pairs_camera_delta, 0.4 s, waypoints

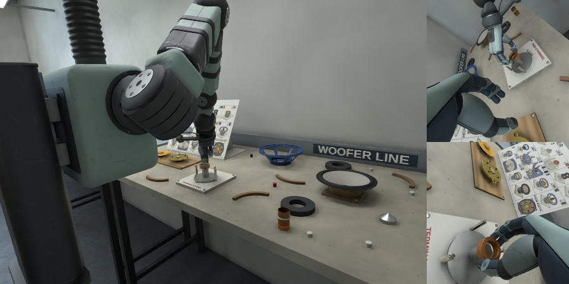R -30 80 887, 7 97 24, -3 -23 97, 31, tips 13 17 104, 20 61 105, 5 60 105, -9 35 47. L -188 -43 1004, 8 97 24, -92 -3 40, 35, tips 12 -16 105, 20 -63 106, 6 -63 106, -9 -34 55. Base. Camera 351, -7 -97 -23

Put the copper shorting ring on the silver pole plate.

R: position x=+1 y=+8 z=+2 rotation rx=-0.2 ry=+0.3 rz=+0.0 grip=-15 thumb thumb_x=+1 thumb_y=+12 thumb_z=-2 index index_x=-1 index_y=-7 index_z=-1 middle middle_x=+0 middle_y=-5 middle_z=-1 ring ring_x=+0 ring_y=+0 ring_z=+0 | L: position x=+0 y=+0 z=+0 rotation rx=-0.1 ry=+0.3 rz=+0.2 grip=+1 thumb thumb_x=+0 thumb_y=+1 thumb_z=+0 index index_x=+0 index_y=+0 index_z=+0 middle middle_x=+0 middle_y=-1 middle_z=+0 ring ring_x=+0 ring_y=+0 ring_z=+0 | base forward=+0 left=+0 turn_left=+0.0
